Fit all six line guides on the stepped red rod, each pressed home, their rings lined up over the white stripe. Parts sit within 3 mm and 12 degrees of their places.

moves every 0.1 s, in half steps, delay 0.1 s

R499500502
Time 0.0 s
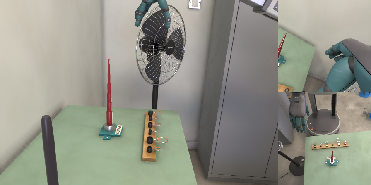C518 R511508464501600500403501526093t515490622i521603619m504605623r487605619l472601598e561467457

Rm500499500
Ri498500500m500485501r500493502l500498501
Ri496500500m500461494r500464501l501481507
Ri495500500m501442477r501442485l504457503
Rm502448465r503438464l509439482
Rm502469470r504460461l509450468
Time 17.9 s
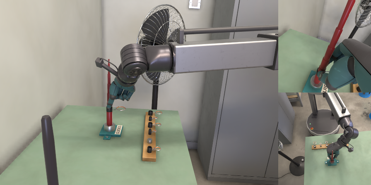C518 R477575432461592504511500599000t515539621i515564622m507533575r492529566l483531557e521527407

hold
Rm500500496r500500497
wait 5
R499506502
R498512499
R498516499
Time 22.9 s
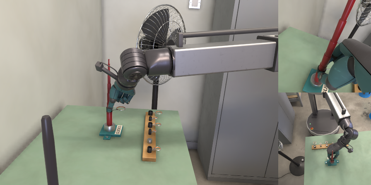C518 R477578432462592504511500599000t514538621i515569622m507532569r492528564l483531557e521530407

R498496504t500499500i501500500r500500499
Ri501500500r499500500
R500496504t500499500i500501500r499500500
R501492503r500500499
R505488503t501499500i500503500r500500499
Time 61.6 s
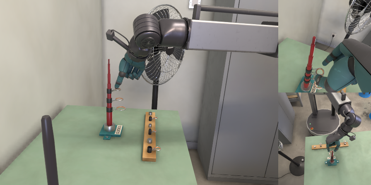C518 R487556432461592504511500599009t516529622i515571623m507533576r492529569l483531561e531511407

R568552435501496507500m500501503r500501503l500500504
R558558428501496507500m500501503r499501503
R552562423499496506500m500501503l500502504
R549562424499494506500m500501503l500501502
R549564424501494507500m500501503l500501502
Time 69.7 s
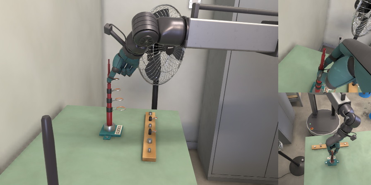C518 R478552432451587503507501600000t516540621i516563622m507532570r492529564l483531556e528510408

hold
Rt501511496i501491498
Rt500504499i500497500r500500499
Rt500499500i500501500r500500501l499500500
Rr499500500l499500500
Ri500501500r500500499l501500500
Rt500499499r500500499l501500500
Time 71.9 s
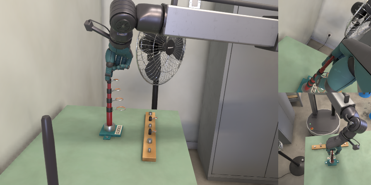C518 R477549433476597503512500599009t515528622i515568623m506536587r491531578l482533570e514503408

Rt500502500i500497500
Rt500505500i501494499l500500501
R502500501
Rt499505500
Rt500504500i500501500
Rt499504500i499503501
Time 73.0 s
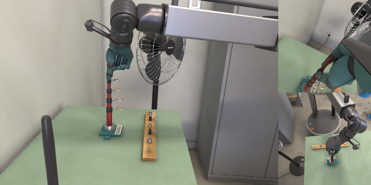C518 R477549433476597503512500599000t515538622i515565623m506536587r492531578l482532570e514503408

Rt500500499i500498500
Rt500501499i499506501
Rt501512495i500495499m501499498r500499498l501500499
Rt502520491i502486496m501498496r500499496l501499496
Rt503522489i503481494m501498496l502499496
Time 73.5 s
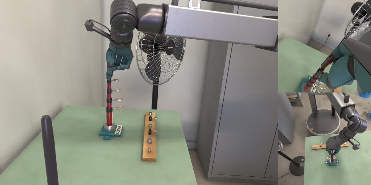C518 R477549433476597503511500599000t515539622i516564622m506536587r492531578l482532570e514503408

Rt503524488i503481494m500498496r500499496l502499496
Rt503525487i503480493m500498496r500499496l502499496
Rt504528485i504477491m500498496r500499496l501499496
Rt505530482i505474489m500498496r500499496l501499496
Rm500498496r500499496l501499496
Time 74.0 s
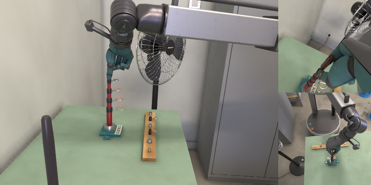C518 R477550433476597503511500599000t515541621i516559622m506536584r492530573l484530563e514503408

Rt505534481i505472488m500498496r500499496
Rt505533481m500499496r500499496l500500498
Rm501499496r500499496
hold
Rm501499496r500500497l500501499
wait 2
Rm500499496r500500497l500501500
hold
Rm500499496
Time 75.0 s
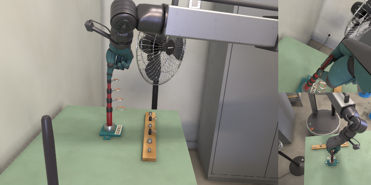C518 R477549432476597503511500599000t515542621i516560622m507535577r492528565l483531557e514503408

Rm500499496r499501498
hold
Rt506532481m500499496
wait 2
R497506501m500499498l501500500
R498512499
R498516499
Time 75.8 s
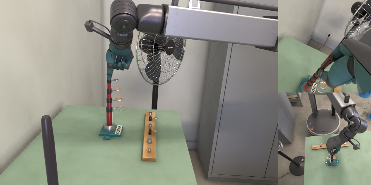C518 R477550432476597503512500599000t515543621i516560622m507533571r492529564l483531557e514503408

R496520498
hold
hold
R496524500
R496528498
R495532497
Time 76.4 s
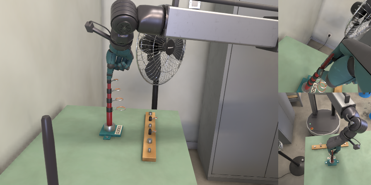C518 R477550432475597504512499599000t516544621i516561622m507533570r492529564l483531556e514504407

R495534497
R494534499
hold
hold
R492538498
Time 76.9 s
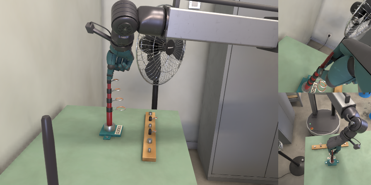C518 R477550432475597504512499599000t517545620i516562622m507533570r492529564l483531556e514505406

R490542497
Rt502525486i505472489
Rt501521490i504475492m500500501l501500502
R491538500t500515494i503480495m500500502r500501500l501500503
Rt500512495i503482495m500500504r500501501l501500504
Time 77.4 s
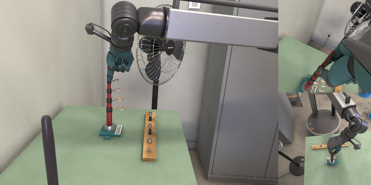C518 R477551431475597505512498599000t517547619i515565623m507533570r492529564l483531556e513506406

Rt501514495i503480495r500501502l501500504
R495516502t503517493i503479495
R497506501t505519491i504478494m500500501r500500498l501500501
R496506503t504518492i503480495m500499499r500500496l500500499
R496506503498498499500t504517493i503482496l500500498
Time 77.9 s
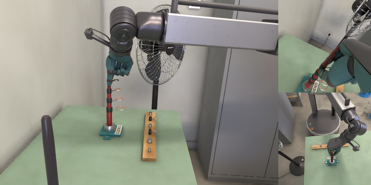C518 R477554431476597504512499599000t514544621i515566623m507533572r492530567l483531560e513508406

R496506504t504515493i502484496m500499498
R497508505t504515494i502485497
R497508505t504515493i502487497
Rt504514494r500499498l501500500
R496506507i501488498
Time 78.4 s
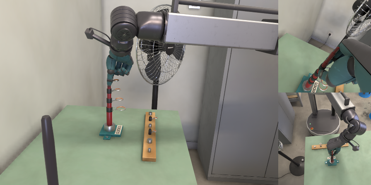C518 R477554432476597503511500599000t515543622i515565623m507533571r492529564l483531557e514507407

Ri501489498
R497502505
R497498505i501490498
R497492505i501491498
R497488505
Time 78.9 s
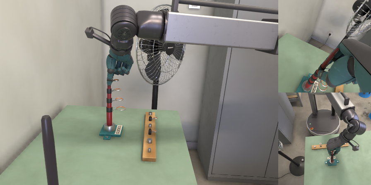C518 R477554432476597503511500599000t515541622i515564622m507533571r492529564l483531557e514507407

R497486505
R498486504
R498488504
hold
hold
R500494504t503509497i500496499
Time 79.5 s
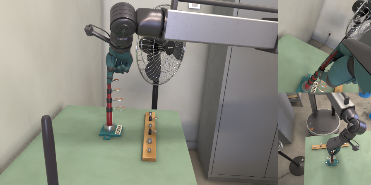C518 R477552432476597502511500599000t514541622i515564622m507533571r492529564l483531557e514505408

R500496504t500501500i500499500m500500501r500500501
Rt500499500i500501500m500499500r500500499
R498494504m500500499r500500499
R501492503t501500499i500501500m500500499r500500499
R505488503i500502500
R515482501t501496499i500505500m500500501r500500501l500500501
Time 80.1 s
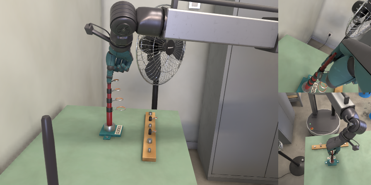C518 R477551433476597503511500599000t513538623i515565623m507533571r493529564l483531557e514504408

R525478499t501489499i500508501m500502505r499501506l500500502
R547480499i500506500m500502510l500500509
R568492502i499502500m500501506r499503507l500500506
R580522515500498504500t500497500i499498500m500502509r499502508l500500505
R581550531499496511500m500501506r499501507l500500502
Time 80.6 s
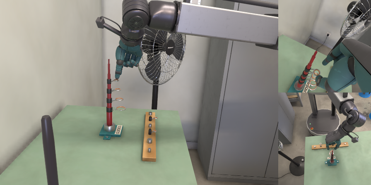C518 R487547432476597503511500599011t515527622i515572623m507534579r492530571l483531563e524501408

R574570541501496516500i500497500l500500502
R565578544501494516500m499501503l499502507
R562582546502494519500m499501503
R561582548502494519500i500499500
R560582545502494519500
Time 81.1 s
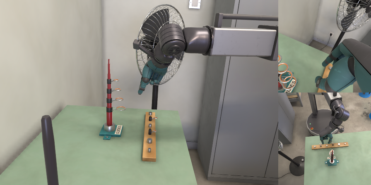C518 R505564442462593502506500600011t515526622i515569623m506536586r491531578l482532569e550518417

R557582544500494518500
R543578535500496513500
R527568522501498507500
R513550513
R505532507
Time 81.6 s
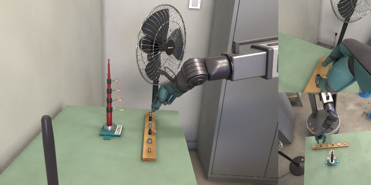C518 R517584451450587501502500600011t515526622i515568623m506536587r491531578l481532570e569538425

R501516503
R499506502
hold
hold
R493514501500502500500t500502500i500497500
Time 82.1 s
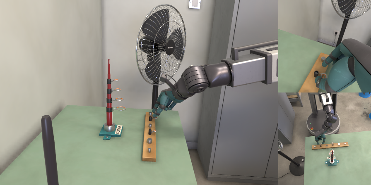C518 R518589452450587501502500600011t515526622i515568623m506536587r491531578l481532570e569541426

R485526499500506500500t501505500i501494499
R482528500
R487520503t500505500
R494510504t500504500i500501500
R497504501t500504500i500503501
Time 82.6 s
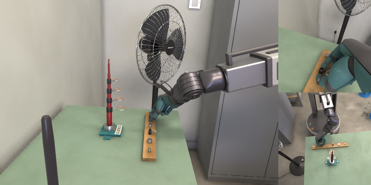C518 R515594452450587502505500600002t515532622i516562622m506536587r491531578l481532570e566546425

Rt500504500
Rt500504500i500501500
Rt500504500i500498500
Rt500504500
Rt499500500i500499500
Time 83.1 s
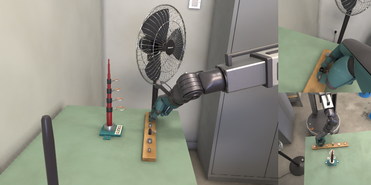C518 R515594451450587502504500600000t515537622i516564622m506536587r491531578l481532570e565546425

Rt500499500i500498500
Ri501496499
Ri500495499
hold
Rt500504498i499503500m500500499l501500500
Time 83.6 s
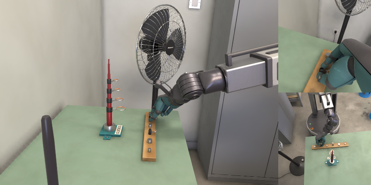C518 R515594451450587502504500600000t515536622i516561622m506536587r491531578l481532570e565546425

Rt501510496i501497499m501499497r501499497l501499498
Rt501515494i501491498m501498496r501499496l502499496
Rt501509497i501493499m500498496
Rm500498496r500499496l502499496
Rm500498496r500499496l501499496
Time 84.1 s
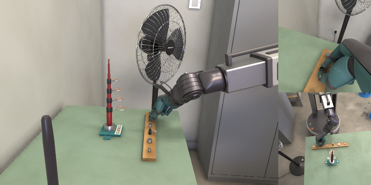C518 R515594451450587502504500600000t515539621i516561622m506535584r492530575l483531566e565546425

Rt501512496i501491498m500498496r500499496
Rm500499496r500499496l501499496
Rt502513496m500499496r500499496l501500496
Rm501499496r500499496
Rm501499496r500499496l500500498
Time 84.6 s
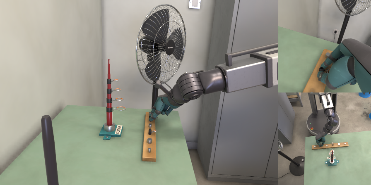C518 R515594451450587502504500600000t515539622i516560622m506533579r492529570l484530560e565546425

R498492504m500499496r500499496l500500498
R498478504
R497448501t502514495i501491498m500499496r500500497l500501499
R493420496t503516494i502490497m500499496
R483406489i502489497
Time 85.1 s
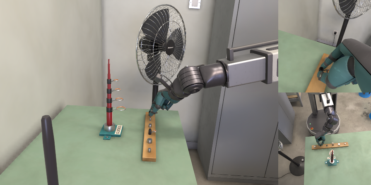C518 R514587451450587502505500600000t515539622i516560622m507532574r492528566l483531557e565542425

R472402480i502487496m500500497r500501498
R462404472i502485496
R456406467m500500498
R452408465r499501498
R451410464
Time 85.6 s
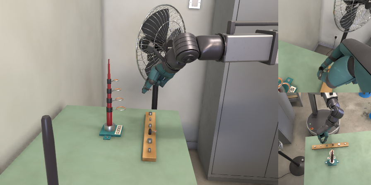C518 R506562444450587502505500600000t516540622i516560622m507532571r492529565l483531557e558521420

R452410463t502516493i502487496
R452410465
R449412468
R444418472
R443434481
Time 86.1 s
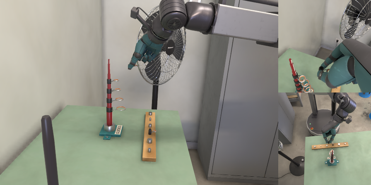C518 R493538435450587502505500600000t516540622i516561622m507532570r492529564l483531557e545501412

R446454491
R459474497
R470486501
R485494504
R494498504
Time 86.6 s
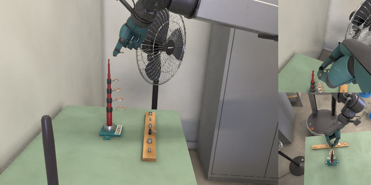C518 R482529432450587502505500600000t516540622i516561622m507532570r492529564l483531557e533491408

hold
hold
R492500503498500499500
R483502503499500497500
R479502503500500496500
R481504502500500496500
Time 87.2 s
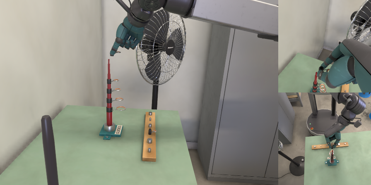C518 R480530433451587502505500600000t516540622i516561622m507532570r492529564l483531557e531491409

R487510503
R496518503
R499522502
R499522502
R499520502
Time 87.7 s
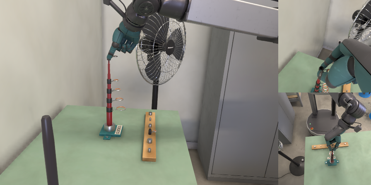C518 R478534433453588502504500600000t516540622i516561622m507532570r492529564l483531557e528493409

R501516503
R501512503
R499510502
R499506502
hold
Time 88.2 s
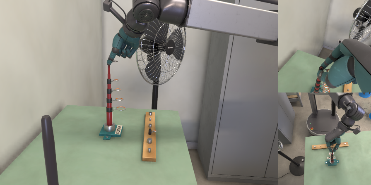C518 R478537433453588502505500600000t516540622i516561622m507532570r492529564l483531557e528497409

hold
R499512502
R499522502
R499526502
R501522503
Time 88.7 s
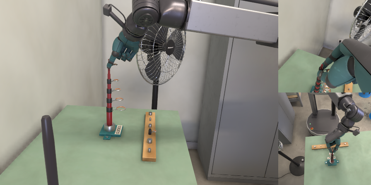C518 R478540433453588502505500600000t516540622i516561622m507532570r492529564l483531557e528499409

R501518503
R499514502
Rt500515493
hold
hold
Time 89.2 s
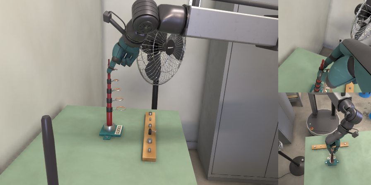C518 R477544433453588502505500600000t515541622i516561622m507532570r492529564l483531557e528503409

Rt501508497i501493498r500500499
Rt501500500i500499500r500499500l501500500
Rt501499500i500501500r499500500l499500500
Rt501499500r500500499l499500500
Ri500501500r500501500l500500501
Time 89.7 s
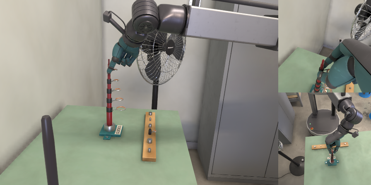C518 R477544433453588502505500600000t515539622i516563622m507532570r492528565l482531556e528503409

Rt500499500l501500500
Rt500495500i500505500m500500501r500500501l501500501
Rt500489499i500508500m500500503r500501506l500500506
Rt500490500m500502511r500501507l500500509
Ri499504501m500502508r500501505l500499508
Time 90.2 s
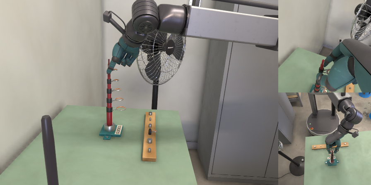C518 R477544433453588502505500600003t515532622i516568622m507532572r492529568l482531560e528503409

R499496502500502491500r499501503l500501507
R495490502498506477500i499499500m500501506r499501503
R492484503497508465500i500498500m500501506r499501503l500502504
R489484504495508460500i500497500r500501503
R492486503495506469500m499501503l500501502
